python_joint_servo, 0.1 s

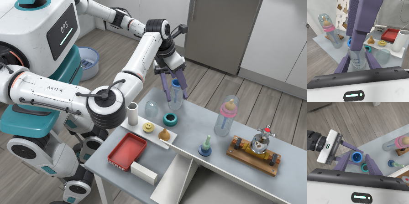R joints 85 10 -78 89 -111 84 43, 525 64 144, 33 23 -92, 56 -83 -1, 61. L joints 36 44 -48 99 -84 41 -48, 525 54 62, 33 -84 -44, -93 -37 0, 57. Torso joints 344. Base. Camera 513 -672 773, -8 69 -72, 99 14 2
right.servo_j([1.487, 0.181, -1.364, 1.551, -1.933, 1.458, 0.750])
right.gripper.move(0.061)
left.servo_j([0.628, 0.771, -0.831, 1.724, -1.458, 0.724, -0.829])
left.gripper.move(0.057)
torso.move(0.344)
base.move(0.000, 0.000, 0.000)

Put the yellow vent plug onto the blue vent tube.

right.servo_j([1.499, 0.187, -1.356, 1.565, -1.922, 1.477, 0.767])
left.gripper.move(0.052)
